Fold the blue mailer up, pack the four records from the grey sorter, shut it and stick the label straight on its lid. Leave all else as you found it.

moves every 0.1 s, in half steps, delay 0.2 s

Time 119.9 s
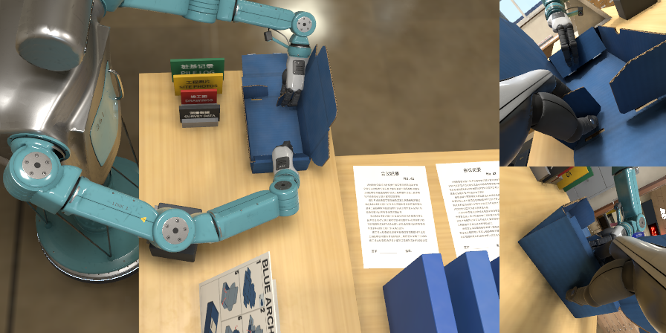C565 R551853413531590529484475595030t517535626i522581626m503578628e480800349 L550858466485596478485520597000t522458622i520446626m504452622e490802503

Rt503542479i499475494m502478492
Rt503542478
hold
hold
R502502502496502494500
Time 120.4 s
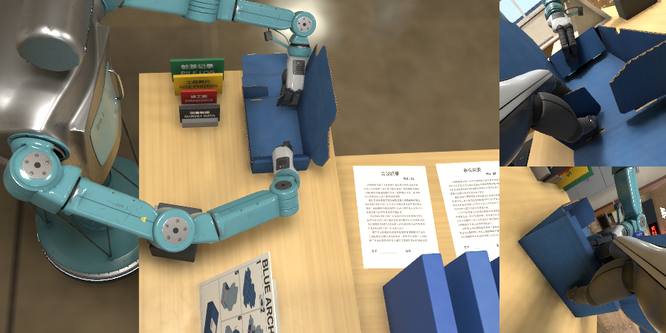C565 R551853413531591529484475596028t517536626i522579626m504577628e480800349 L550858466485596478485520597000t522458622i520446626m504452622e490802503

R500502500492504484500e491496458
R498502500489506472500
R496504500489508466500t502538481i499479495m500480493
R496506500489508462500t502539480i499478495
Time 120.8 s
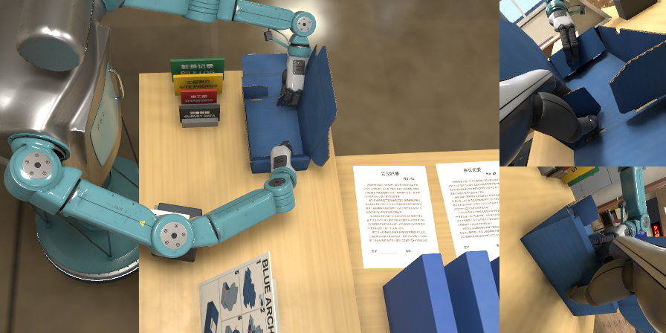C565 R551853413539589524484481597027t518536626i522580625m504577628e480800345 L550858466485596478485520597000t522458622i520446626m504452622e490803503

R498510500489510462500t503540479i499476495m501480493
R498510500487512464500
R498512502487512470500t502540479
R502514502492508476500
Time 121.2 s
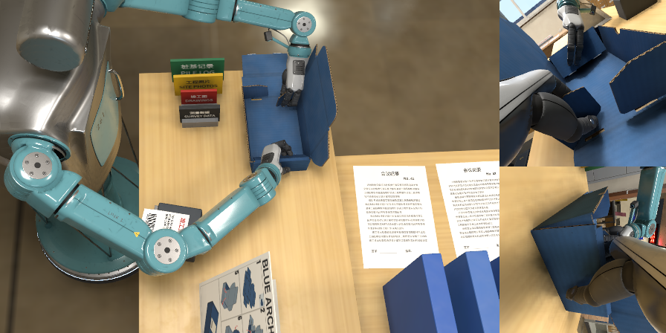C565 R550852413562577515487491599027t518536626i521580624m503576627e476799336 L550858466485596478485520597000t522458622i520446626m504452622e490803504

R504520500494506486500e482534500
R504524498496504494500e484536504
R506530498
R506532498
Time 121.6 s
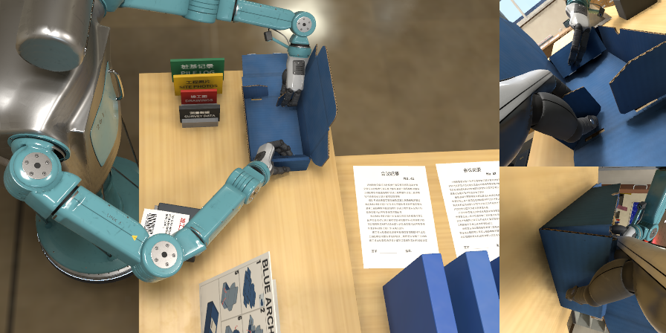C565 R549853413573567510491495599026t518536626i520579624m504575627e474800333 L550858466485596478485520597000t522458622i520446626m504452622e490803504

hold
hold
Rt501500500i500511500m500513500
Rt501500500i499518499m500515500
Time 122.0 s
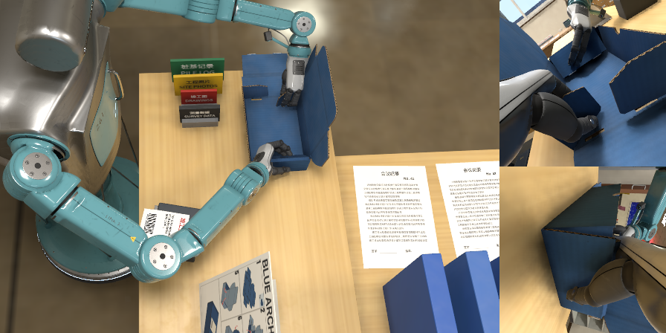C565 R549853413574566511491494599026t517535626i519579624m503575627e473802333 L550858466485596478485520597000t522458622i520446626m504452622e490803503

Ri499518499m500516501
Rt501501500i500516497m501516499
Ri501504499m500510499
Ri501493501m500502499
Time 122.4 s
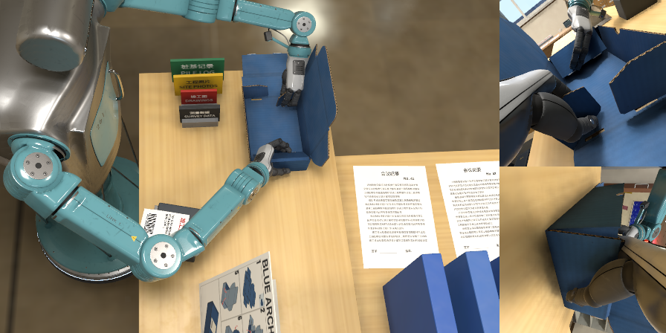C565 R549854413573567509491496600045t516534626i518597623m503590627e474802333 L550858466485596478485520597000t522458622i520446626m504452622e490803504

Ri500488502m500492500
Ri500484502m500490501
Ri500482501m500492501
Ri500482500
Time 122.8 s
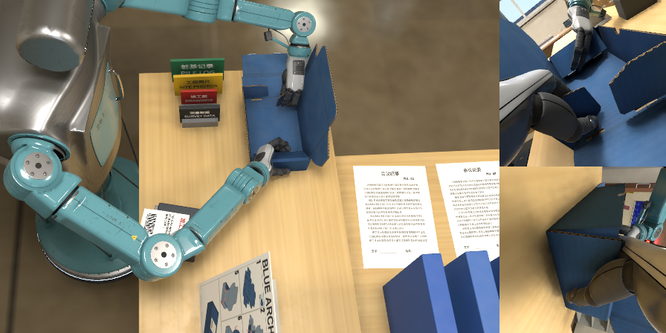C565 R549855413573568509491496600046t516533626i519595624m503593626e474802333 L550858466485596478485520597000t522458622i520446626m504452622e490803504

Ri500482499
Ri500486499
Ri499491500
hold
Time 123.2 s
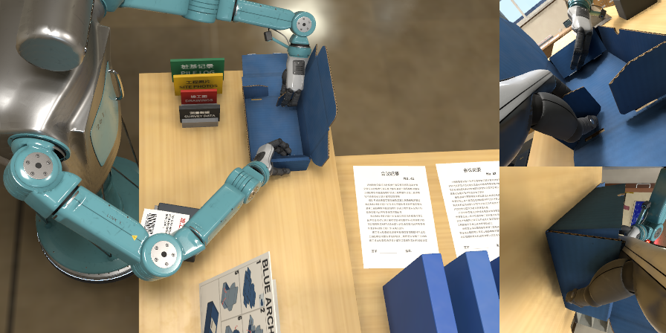C565 R549855414573568509491496600037t516533627i519582624m503587627e474802334 L550858466485596478485520597000t522458622i520446626m504452622e490803504

hold
R508516496498502494500
R508516496498502490500
R506518494500502486500
R506520494500502486500
hold
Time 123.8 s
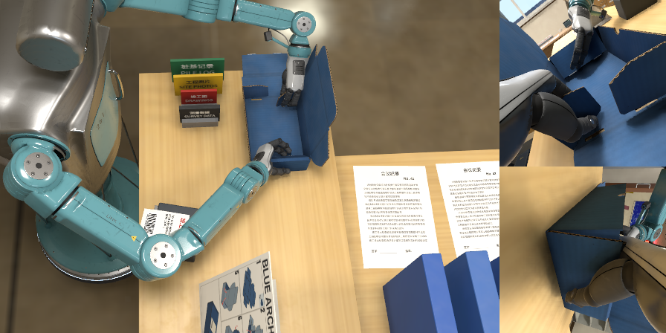C565 R549854414574566509491497600037t517532627i519581625m503587627e473803333 L550858466485596478485520597000t522458622i520446626m504452622e490803504

R504524494498500492500
hold
hold
R506508498494502500500t499503500i501506500
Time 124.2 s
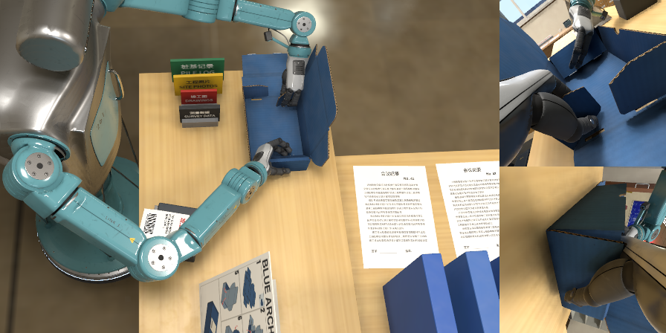C565 R549854414576564509492496600037t518532627i518581625m503587627e472805333 L550858466485596478485520597000t522458622i520446626m504452622e490803504

R504494500492502508500t500501500i500502500
R506488500494504516500t500499500i500499500m500501500
R506490498496506522500t500498500i500497500m500502500
R506494496498510524500t500497500i500499500m500503500
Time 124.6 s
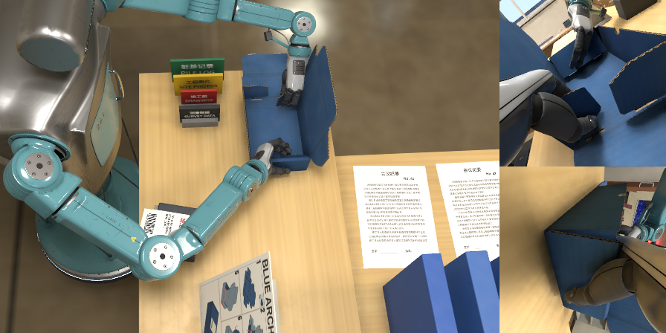C565 R549853414574567506492499600038t517533627i518585625m503587627e473803334 L550858466485596478485520597000t522458622i520446626m504452622e490803504

R504496496498512522500t500496500i500501500m500503500
R502496496498516522500t500494499i500504500m500506500
R502498498498518522500t499487498i502510500m500510499
R500500498500522522500t498480498i503515500m501514499
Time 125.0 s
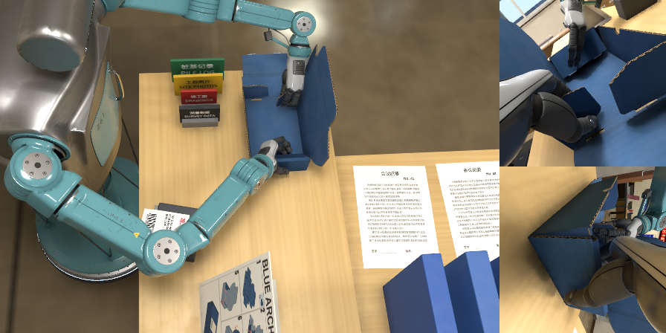C565 R549852413562578501499500600043t518530627i518585625m503589627e476799335 L550858466485596478485520597000t522458622i520446626m504452622e490803504

R496500498500524522500t498475498i504520497m501512498
R496500500502524522500t499477499i503517496
R496500500502524522500t500480499i502511496
R496500500502526518500t500484498i500501500m500501500
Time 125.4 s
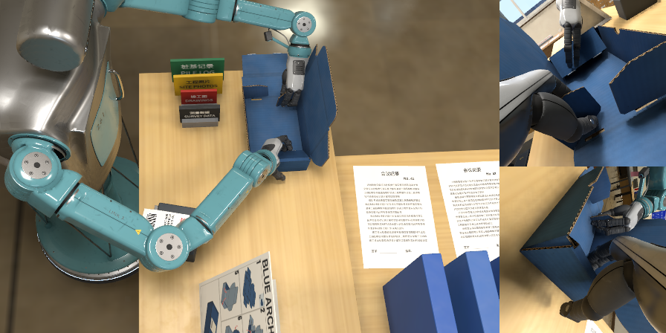C565 R547851412548587492514501599077t516511625i521602624m504603626e478798337 L550858466485596478485520597000t522458622i520446626m504452622e490803504

R494500502500528514500t500491498i499495502
R492500502498528514500i499494503
R492500504498528514500i499496502
R496500504500528512500m500498501
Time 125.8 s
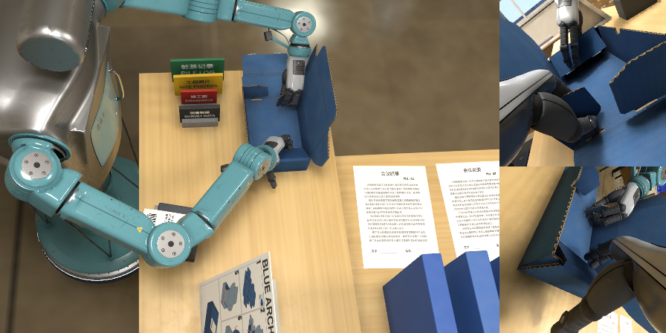C565 R545850411535593486532503595096t515489623i522610622m504608625e479798339 L550858466485596478485520597000t522458622i520446626m504452622e490803504

R498500504500528512500m500497501
R496500502500524514500
R494498504500518514500
R492500504500516514500m499496500
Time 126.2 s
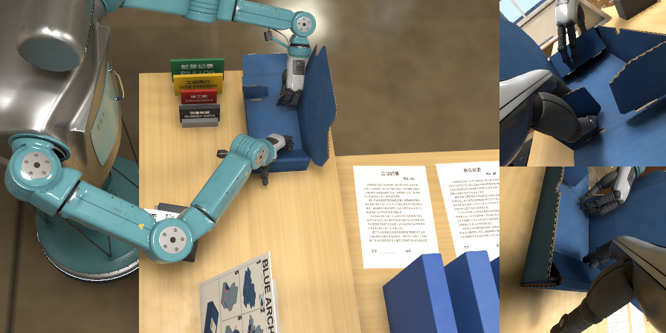C565 R542849412523595480550506586096t515488623i521606624m504608625e479798342 L550858466485596478485520597000t522458622i520446626m504452622e490803504

R492500506500516514500
R494500506500514514500m500496500
R494500504498514512500
R492502504498512510500m500497501
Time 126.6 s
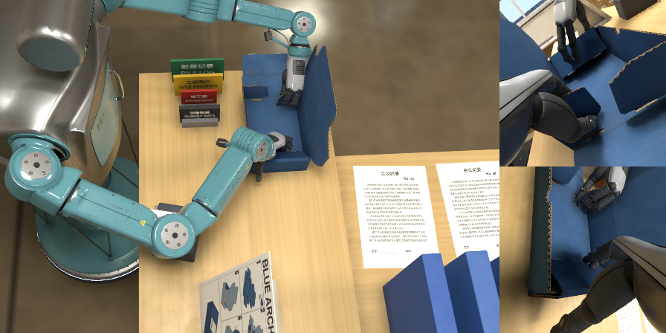C565 R539848413511597478560511579096t515488623i521606624m504607625e480798344 L550858466485596478485520597000t522458622i520446626m504452622e490803504

R490502504498512508500m500497501
R490502504498514508500
R490502504500516508500e504494504
R492502506502520508500
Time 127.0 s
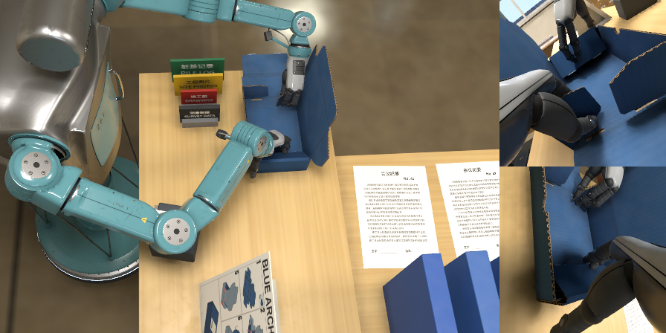C565 R536848414502597477566516573096t515488623i521606624m504606625e481797346 L550858466485596478485520597000t522458622i520446626m504452622e490803504

R492504506502522506500
R496504510504528506500
R502506512504532504500
R506506514502534502500
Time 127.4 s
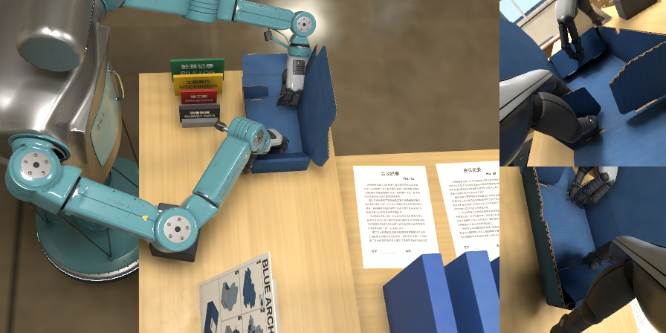C565 R533847415495597478575518564096t515488623i521606624m504606625e482797347 L550858466485596478485520597000t522458622i520446626m504452622e490803504

R508504514500532502500
R510504514500528502500
R514504512500524500500m499500500
R512504508500516500500m499502500
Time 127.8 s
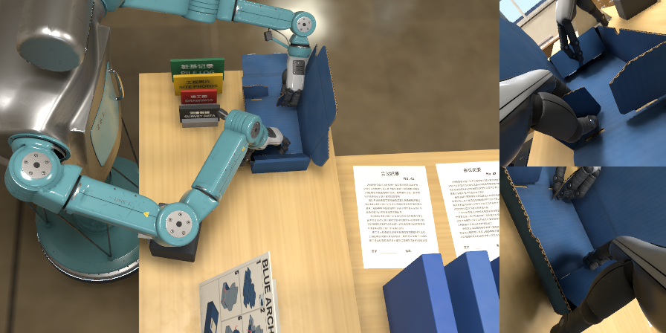C565 R533847418488598482587518546096t515488623i521606624m505604626e482798351 L550858466485596478485520597000t522458622i520446626m504452622e490803504

hold
Rm498503500
hold
Rm498503500
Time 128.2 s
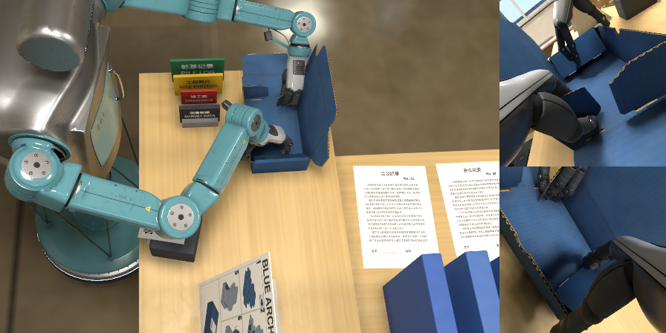C565 R534847419487598484592518535096t515488623i521606624m505604626e483798355 L550858466485596478485520597000t522458622i520446626m504452622e490803504

Rt503516502
hold
Rt502516501
Rt502515499
Rt502519498
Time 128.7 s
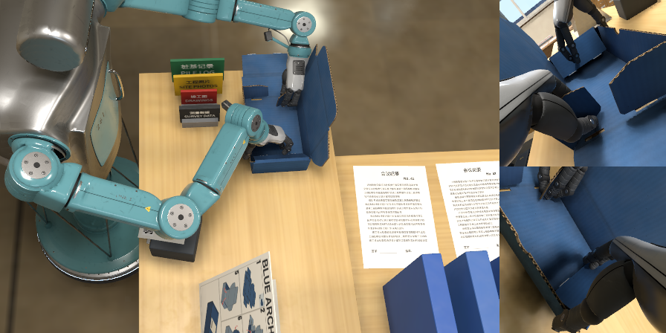C565 R534847419487598484592518535093t518498624i521606624m504607626e483798355 L550858466485596478485520597000t522458622i520446626m504452622e490803504

Rt502521498
Rt502516499
Rt501507501
Rt502508501
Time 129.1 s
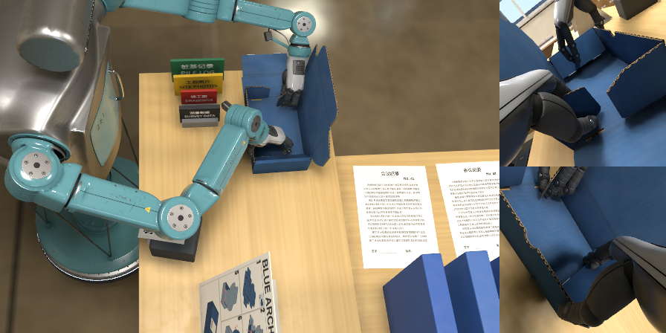C565 R534848419487598484592518535080t519512623i521606624m503608626e482798354 L550858466485596478485520597000t522458622i520446626m504452622e490803504

hold
hold
R506504502494506502500
R506506500490514504500
